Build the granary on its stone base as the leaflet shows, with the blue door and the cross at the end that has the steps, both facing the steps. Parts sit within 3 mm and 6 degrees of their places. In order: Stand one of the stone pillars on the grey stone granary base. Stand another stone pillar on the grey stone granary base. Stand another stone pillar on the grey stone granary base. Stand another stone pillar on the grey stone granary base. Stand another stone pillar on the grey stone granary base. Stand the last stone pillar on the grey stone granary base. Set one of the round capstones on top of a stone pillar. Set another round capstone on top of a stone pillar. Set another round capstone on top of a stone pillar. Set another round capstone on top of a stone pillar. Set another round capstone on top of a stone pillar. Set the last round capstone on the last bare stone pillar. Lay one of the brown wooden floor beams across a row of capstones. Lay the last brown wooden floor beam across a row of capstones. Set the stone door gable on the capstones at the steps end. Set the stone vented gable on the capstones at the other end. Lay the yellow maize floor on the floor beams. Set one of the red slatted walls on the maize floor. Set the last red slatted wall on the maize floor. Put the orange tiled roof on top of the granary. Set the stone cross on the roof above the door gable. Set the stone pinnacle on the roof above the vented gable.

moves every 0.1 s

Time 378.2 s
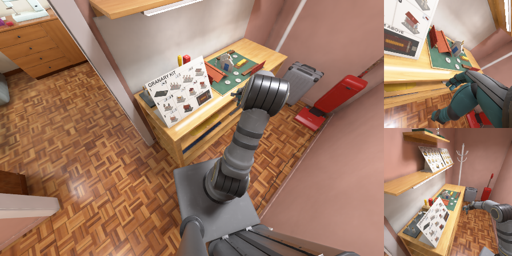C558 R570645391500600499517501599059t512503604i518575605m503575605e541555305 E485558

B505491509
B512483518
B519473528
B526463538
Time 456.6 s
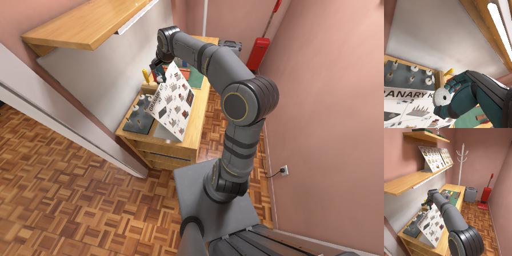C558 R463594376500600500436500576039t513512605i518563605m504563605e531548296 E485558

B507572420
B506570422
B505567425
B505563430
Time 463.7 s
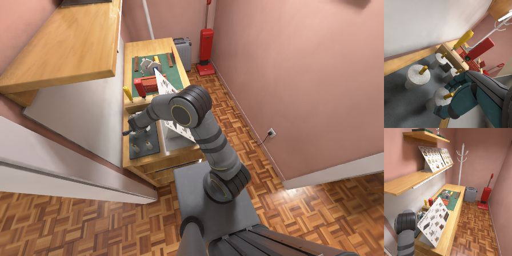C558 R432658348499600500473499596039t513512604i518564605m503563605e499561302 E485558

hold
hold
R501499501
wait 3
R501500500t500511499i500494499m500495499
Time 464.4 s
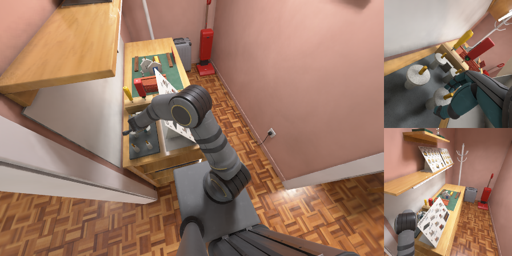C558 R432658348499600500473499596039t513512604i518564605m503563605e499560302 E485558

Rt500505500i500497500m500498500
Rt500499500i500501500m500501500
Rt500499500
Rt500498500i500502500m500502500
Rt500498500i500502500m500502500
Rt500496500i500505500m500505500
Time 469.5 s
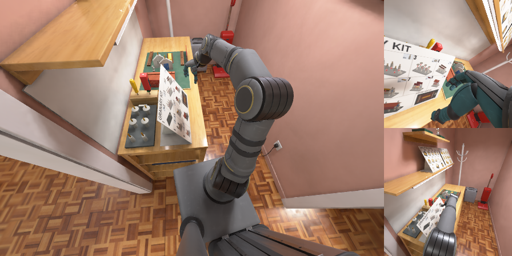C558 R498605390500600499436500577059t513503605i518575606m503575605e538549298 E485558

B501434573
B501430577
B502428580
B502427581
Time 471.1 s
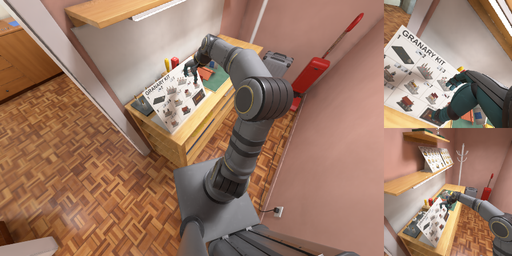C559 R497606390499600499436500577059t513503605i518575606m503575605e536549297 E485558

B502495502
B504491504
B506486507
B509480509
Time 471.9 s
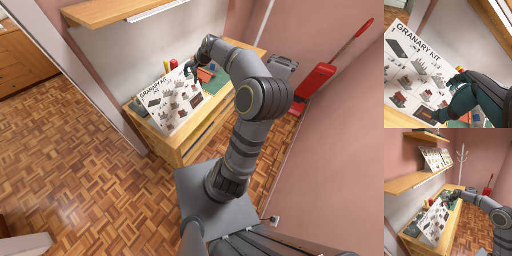C558 R498605390500600500436500577059t513503605i518575606m503575605e538549299 E485558

B519457520
B521453522
B523448524
B525445526
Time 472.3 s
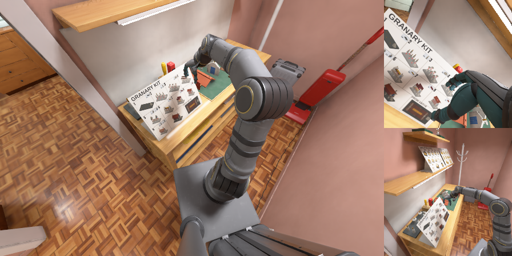C558 R498605390500600500436500577059t513503605i518575606m503575605e538549299 E485558

B526442527
B527439528
B528437530
B530435531
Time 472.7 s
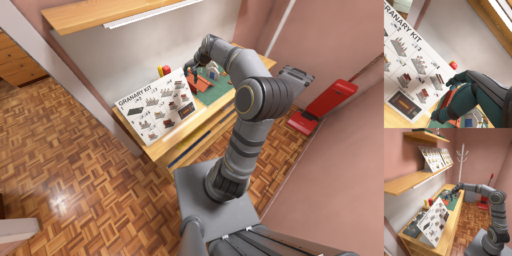C558 R498605390499600500436500577059t513503605i518575606m503575605e536549297 E485558

B531433532
B531431532
B531430533
B532430533
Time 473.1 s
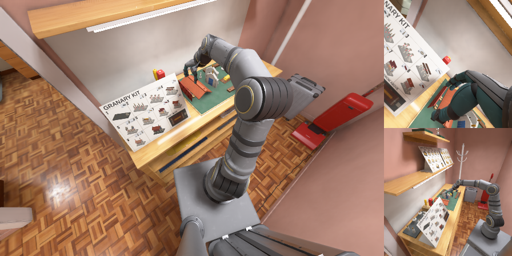C558 R498605390499600499436500577059t513503605i518575606m503575605e536549297 E485558

B532429534
B532429534
B532430533
B532431532
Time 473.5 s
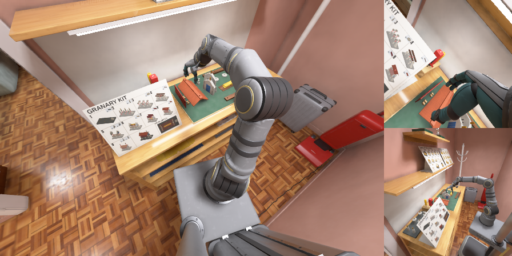C558 R497605390499600499436500577059t513503605i518575606m503575605e538549300 E485558

B531432532
B530433532
B529435531
B528438529
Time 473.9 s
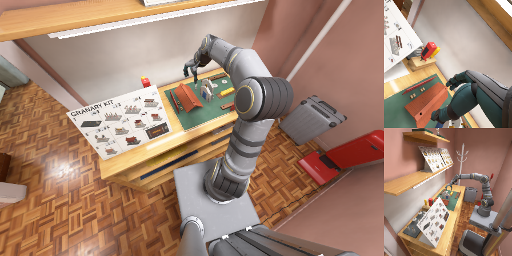C558 R497605390499600499436500577059t513503605i518575606m503575605e536549297 E485558

B527441528
B526443527
B524446525
B522450523
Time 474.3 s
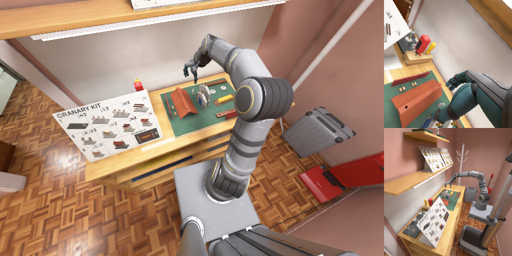C559 R498605390499600499436500577059t513503605i518575606m503575605e538549299 E485558

B520455521
B518459520
B516463518
B515467516
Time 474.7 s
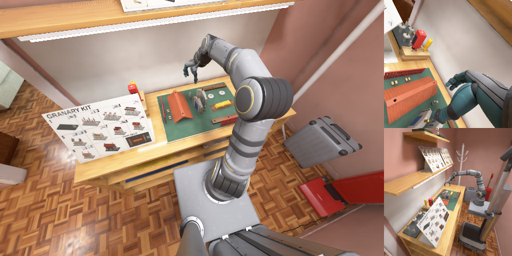C559 R497606390499600499436500577059t513503605i518575606m503575605e536549297 E485558

B513471513
B510476511
B507482508
B505488506
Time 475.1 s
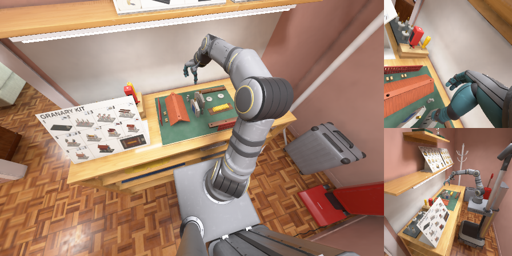C559 R497606390499600499436500577059t513503605i518575606m503575605e535549297 E485558

B503493504
hold
hold
hold
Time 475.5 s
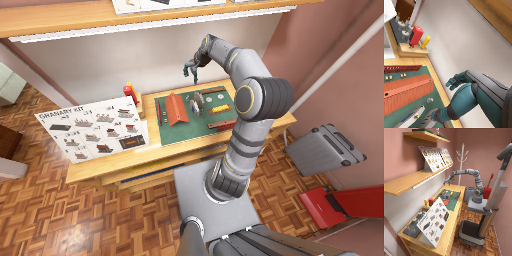C559 R498606390499600499436500577059t513503605i518575606m503575605e536549297 E485558

hold
hold
R507510506500501500500
R514522513500503500500
R522535520500506500500
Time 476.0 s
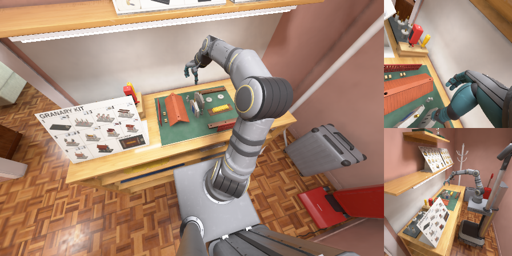C558 R499608392499600499437500577059t513503605i518575606m503575605e537550298 E485558

R528543525500508500500
R531549527500509500500
R532551529500510500500
R533553530501511499500
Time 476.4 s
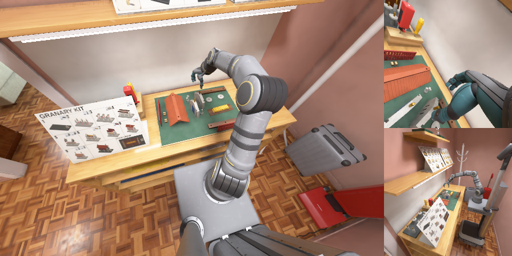C558 R508622400499600499444500583059t513503605i518575606m503575605e540555306 E485558

R533552530501512499500
R533553529501512499500
R533553529501512500500
R533553529500511500500
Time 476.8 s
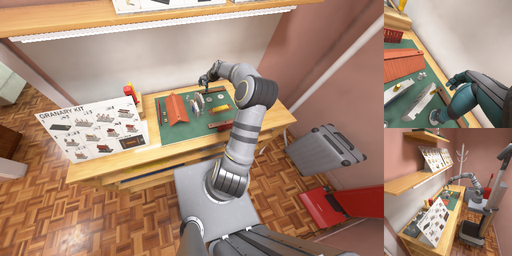C559 R517637408500600499454501589059t513503605i518575606m503575605e542563315 E485558

R532553528500511499500
R528551525501510499500
R523547521501508499500
R517540515501506500500
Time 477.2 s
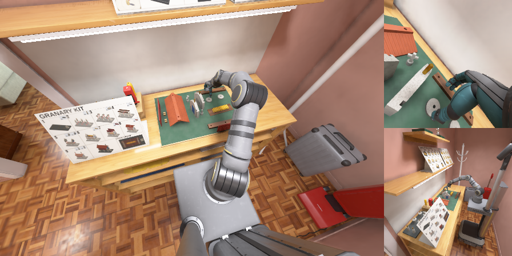C559 R527656417500600499465501594059t513503605i518575606m503575605e544574324 E485558

R511532509
R505524504
R502516502
R501509501
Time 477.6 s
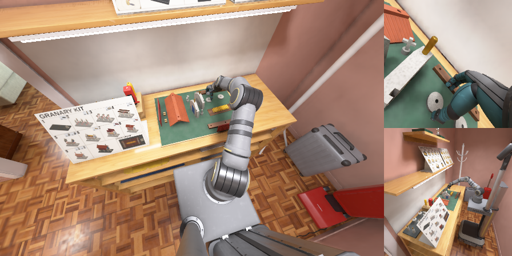C559 R530664420500600499468500595059t513503605i518575606m503575605e545580327 E485558

R500505500
R500502500
hold
hold
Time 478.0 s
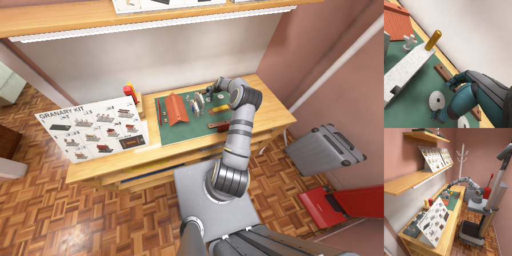C559 R530666420500600500468500595059t513503605i518575606m503575605e545581327 E485558

R500500500
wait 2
R501508501
R502515502500501500500
R502520502
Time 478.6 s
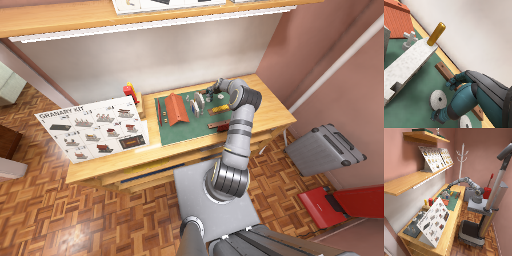C559 R530669420500600500468500595059t513503605i518575606m503575605e545582328 E485558

R501519501
R501513500
R500507500
hold
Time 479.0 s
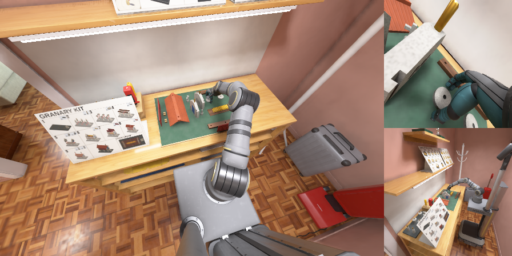C559 R531673420500600500469500595059t513503605i518575606m503575605e546585329 E485558

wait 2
Rt500502500i500498500m500497500
Rt500504500i500496500m500495500
Rt500504500
Rt500504500i500496500m500495500
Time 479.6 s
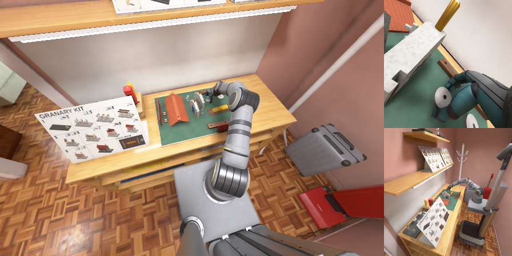C559 R531673420500600500469500595052t513506605i518571606m503571605e546585329 E485558

Rt500504500i500496500m500495500
Rt500504500i500496500m500495500
Rt500504500i500496500m500495500
Rt500504500i500495500m500495500
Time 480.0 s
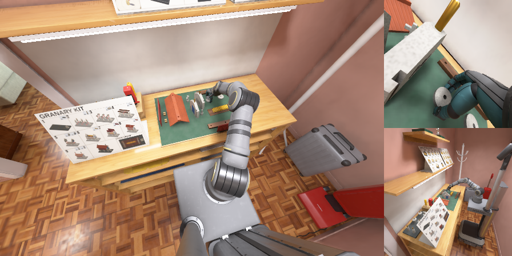C559 R531673420500600500469500595043t513511605i518567606m503566605e546585329 E485558

Rt500504500i500495500m500495500
Rt500499500i500495500m500499500
Rt500503500i500498500
Rt500509499i500496499m500498499
Rt501515498i499494499m500496499
Ri499493499
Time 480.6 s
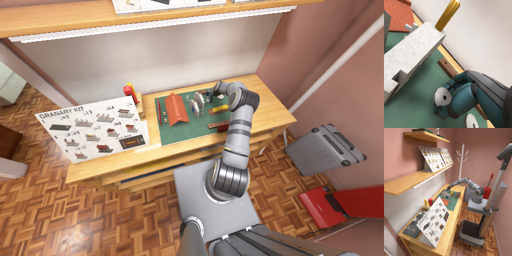C559 R531673420500600500469500595040t513512605i518564605m503564605e546585329 E485558

R500498500i499491499m500494499
R500488500
R500475500t500513498
R499458498500499499500i500491498
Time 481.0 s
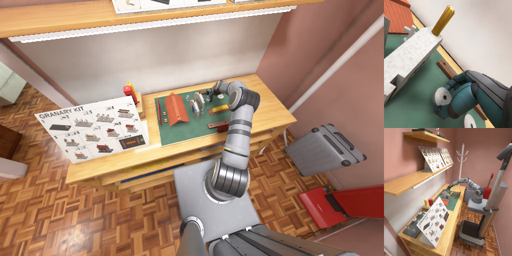C559 R531670420500600500469500595039t513512604i517564606m503564605e545584329 E485558

R497446496500498500500
R491437491500497500500
R485434485500496500500
R476435478500496500500
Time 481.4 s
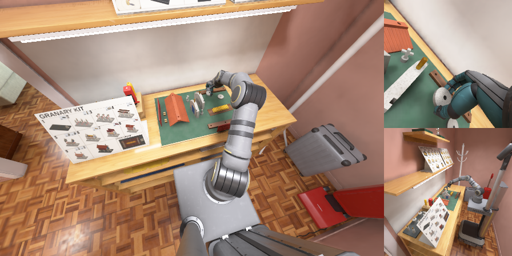C559 R528652418500600500466500594039t513512604i518564605m503564605e544573323 E485558

R469440471500496500500
R462448465500495500500
R458455460499495500500
R454460457499495500500
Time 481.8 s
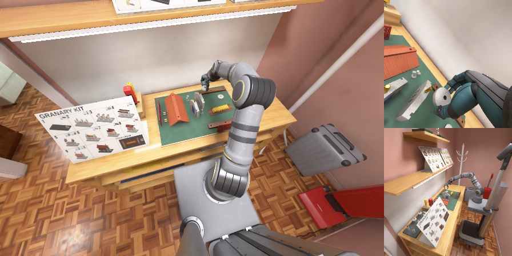C559 R519636410500600501462499593039t513512604i518564605m503564605e539559312 E485558

R453463455499495500500
R452464454499494500500
R452464454499494500500
R452464454499495500500
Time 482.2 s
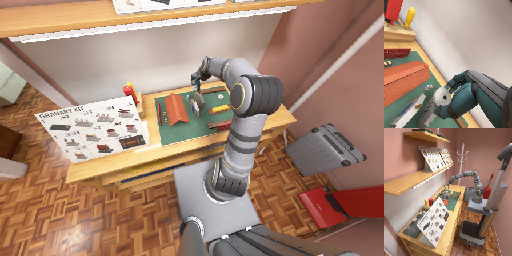C558 R503623394500600501456500590039t513512604i518563605m503564605e533550299 E485558

R452465454499495500500
R452465455500495500500
R453465455500495500500
R453465456500495500500
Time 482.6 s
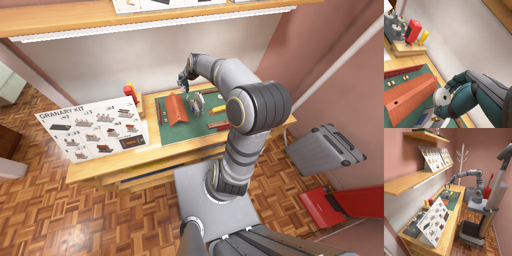C558 R488612379501600501452500587039t513512604i518563605m503564605e528545286 E485558

R455466456499496500500
R459469461499497500500
R466474467499498500500
R477482478
